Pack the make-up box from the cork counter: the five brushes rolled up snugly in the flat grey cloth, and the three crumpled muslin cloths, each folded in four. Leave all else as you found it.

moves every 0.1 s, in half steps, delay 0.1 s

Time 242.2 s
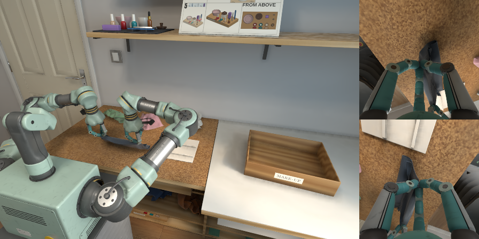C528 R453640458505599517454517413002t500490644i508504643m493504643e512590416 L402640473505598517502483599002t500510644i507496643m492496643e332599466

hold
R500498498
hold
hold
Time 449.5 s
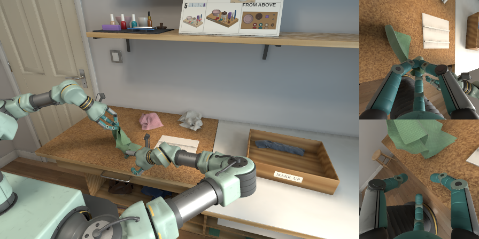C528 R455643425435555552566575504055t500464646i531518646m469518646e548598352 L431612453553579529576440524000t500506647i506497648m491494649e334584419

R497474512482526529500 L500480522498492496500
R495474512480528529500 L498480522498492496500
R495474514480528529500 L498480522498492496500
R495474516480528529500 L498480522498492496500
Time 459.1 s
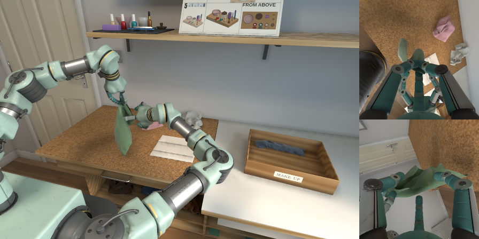C528 R453607459433541562477568431069t500458646i537522646m463521646e535602370 L438588463500591541513459590000t500506647i506497648m490494649e376552410

hold
hold
R519498481507494492500t500502500i498499500m502499500
R543498467515486483500t500505500i496498500m504498500
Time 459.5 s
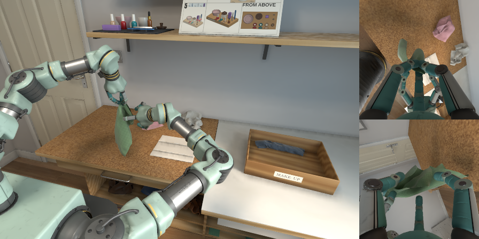C528 R453607459433541562477568431069t500458646i537522646m463521646e535602370 L438588463500591541513459590000t500506647i506497648m490494649e376552410

R558500454522480478500
R556502452524478476500t500505500i496498500m504498500
R546504453524478476500t500501500i499499500m501499500 L498498494500498500500
R537506457524478474500t500505499i494496499m506496499 L495498492498496498500
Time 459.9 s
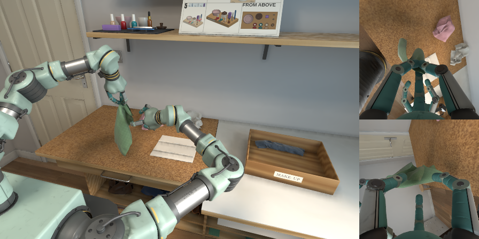C528 R463607451431542559497580440059t500463646i533519646m467519646e542603361 L438588463500591541513459590000t500506647i506497648m490494649e376552410

R527510458524478474500t500501500i498499500m502499500 L491498483498494496500
R519514459524476472500t500506499i493496499m507496499 L490498475496494496500
R513522457524476472500t500499501i501500501m499501501 L488500467496494496500
R511528457524476472500 L487500461496492496500
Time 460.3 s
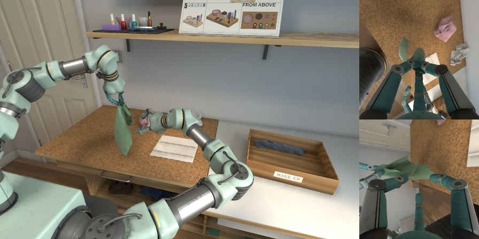C528 R467610444430544556515586451050t500467646i529517646m472516646e546604356 L438588460500592540509460591000t500506647i506497648m490494649e375552410

R511536455526476472500 L485500455498492496500
R509540457526476472500i501501500 L484500451498494496500
R505546456526476472500 L482502447498494496500
R503548458526476472500 L480502444496494496500
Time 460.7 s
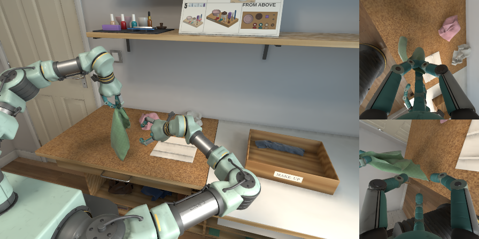C528 R470616437430548554536588468055t500465647i531518647m470518647e549606350 L435589453501592539505461592000t500506647i506497648m490494649e370551410

R499550460526476472500 L480502442496492496500
R499550462524476472500 L482502443496492496500
R497548466524476472500 L482502443
R496544468524476472500 L482502443496494498500
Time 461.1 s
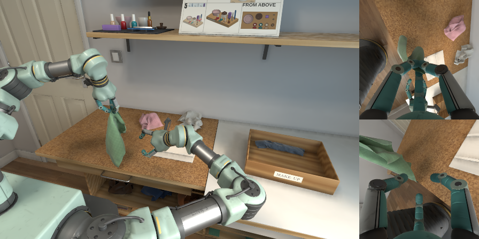C528 R470627429431552551556583491055t500465647i531518647m469518647e552609344 L432590442502593537499463593000t500506647i506497648m490494649e363550409

R492542471524478474500 L482504447496494498500
R492540473522478476500 L484504451496492496500
R490538475520480477500 L485504455496492496500
R490538477520482477500 L487506461498494496500
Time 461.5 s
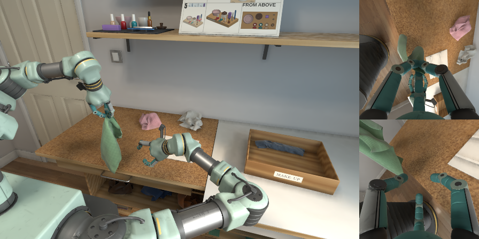C528 R469634425433555550566574508055t500465647i531518647m469518647e553611342 L430591434502593536495464593000t500506647i506497648m490494649e360550409

R488538479520482477500 L488506469498494496500
R488538479522482478500 L490506475498494496500
R487536481520480479500 L493506481
R487538481520480479500 L495508486
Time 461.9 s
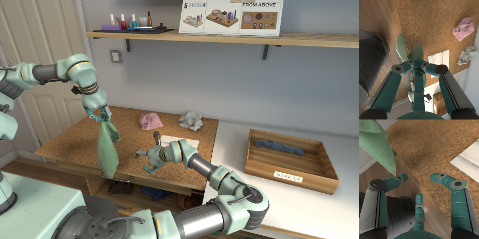C528 R468641422435558549574563525055t500465647i531518647m469518647e553612341 L429592429503594535491465593000t500506647i506497648m490494649e358550409

R485536483520482479500 L495510488498500500500
R483536485522482478500e498504506 L495512490
R479536488520482477500 L495516490
R479534490520482479500 L495518490
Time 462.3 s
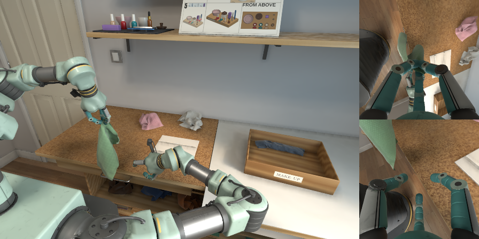C528 R466648419437560549577549540055t500465647i531518647m469518647e553614340 L428594427503594534490466594000t500506647i506497648m490494649e358551410

R484522493513488485500 L495520490
L497522492
L497524492
R498498498 L497526492
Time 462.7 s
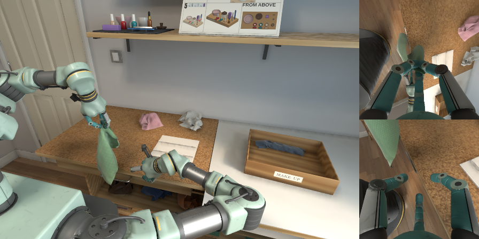C528 R464652418438561549578539549055t500465647i531518647m469518647e552615342 L428598425503594534490466594000t500506647i506497648m490494649e357554411

L496528494
L496530494
L496532494
L496532496
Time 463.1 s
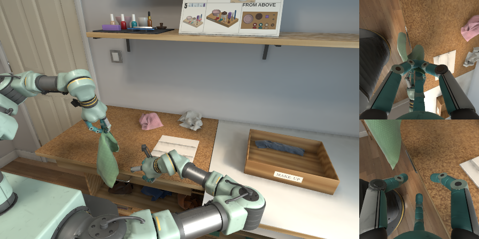C528 R464652418438561549578539548055t500465647i531518647m469518647e552615342 L428604425503594534490466594000t500506647i506497648m490494649e357557413

L496532496
L496530498e503530516
L496522496
L498510498
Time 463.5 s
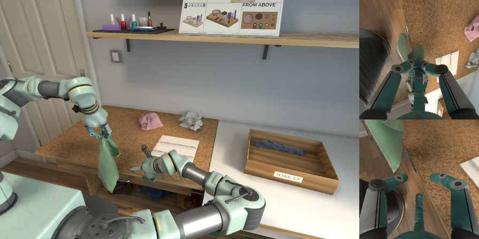C528 R464652418438561549578539548055t500465647i531518647m469518647e552615342 L427610424503594534490466594000t500506647i506497648m490494649e357562416

hold
hold
hold
hold
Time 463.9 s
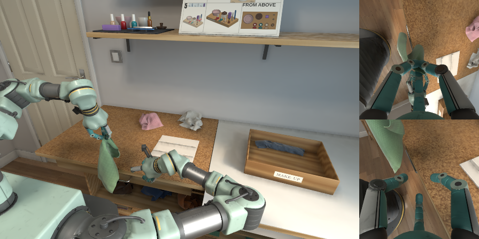C528 R464652418438561549578539548055t500465647i531518647m469518647e552615342 L428611424503594534490466594000t500506647i506497648m490494649e357562416

hold
hold
hold
hold
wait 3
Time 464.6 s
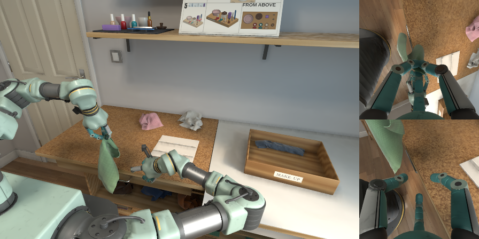C528 R464652418438561549578539548055t500465647i531518647m469518647e552615342 L428611424503594534490466594000t500506647i506497648m490494649e357562416

hold
L499498508
L503498518
L504498528498502500500
L506500533498502502500
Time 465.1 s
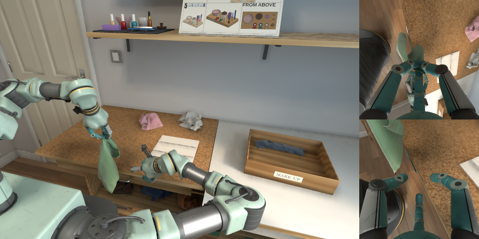C528 R464652418438561549578539548055t500465647i531518647m469518647e552615342 L428611426503594534491466594000t500506647i506497648m490494649e357562416

L507500535498504502500
L507500535498502502500
L509500537498502500500
L507502541498504500500
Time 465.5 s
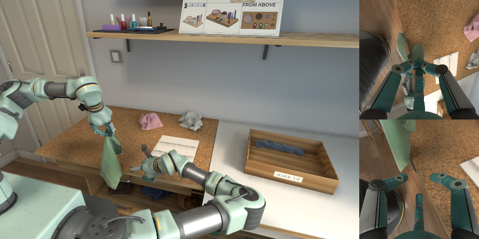C528 R464652418438561549578539548055t500465647i531518647m469518647e552615342 L430611432502595532493468594000t500506647i506497648m490494649e359563417

L507504545498508502500
L504506548498514502500
L502508552498516504500
L500510556498518504500
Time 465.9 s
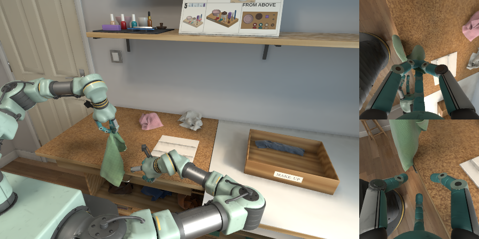C528 R464652418438561549578539548055t500465647i531518647m469518647e552615342 L431612439503595531497470595000t500506647i506497648m490494649e360564417

L496512560500518504500
L493514562500518502500
L491518562500518502500
L490520559498518502500
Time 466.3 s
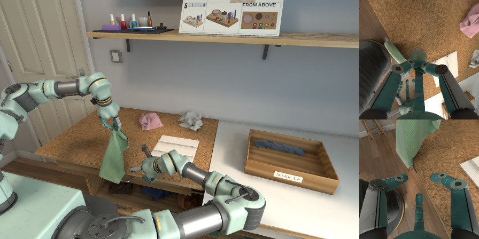C528 R464652418438561549578539548055t500465647i531518647m469518647e552615342 L431615451504596529509471595000t500506647i506497648m490494649e360568419

L490522557498520504500
L488524557498522504500
L486528559500524504500
L482530559500524502500
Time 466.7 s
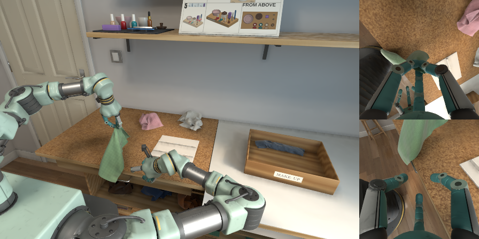C528 R464652418438561549578539548055t500465647i531518647m469518647e552615342 L430619460505596527520473594000t500506647i506497648m490494649e361570420

L480532559500524502500
L478536555498524502500
L480536549498524504500
L483536543500524504500
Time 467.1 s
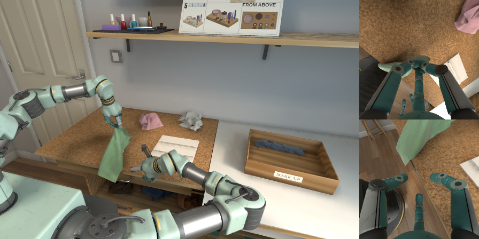C528 R464652418438561549578539548055t500465647i531518647m469518647e552615342 L427625471507597525534474591000t500506647i506497648m490494649e361575422

L485534535500520502500
L486534531502516500500
L486534529500514500500
L486532527502514500500
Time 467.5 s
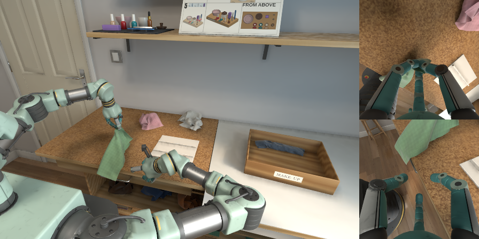C528 R464652418438561549578539548055t500465647i531518647m469518647e552615342 L424632479509597523547475585000t500506647i506497648m490494649e362581423

L488534525500514500500
L490532521502514500500
L491534519500514500500
L491532515502514500500
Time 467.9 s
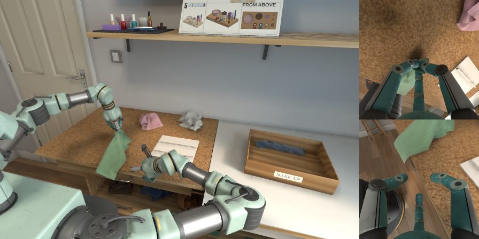C528 R464652418438561549578539548055t500465647i531518647m469518647e552615342 L423638483511597522554476581000t500506647i506497648m491494649e363585424

L491532511500512500500
L491532507500512502500
L494522504
hold
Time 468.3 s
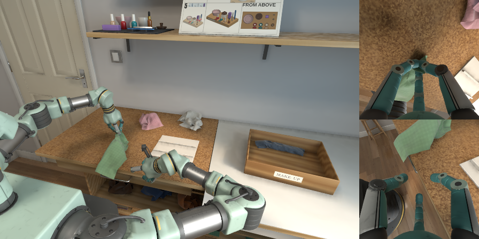C528 R464652418438561549578539548055t500465647i531518647m469518647e552615342 L422644486512597521559476577000t500506647i506497648m491494649e363588425

hold
hold
hold
hold
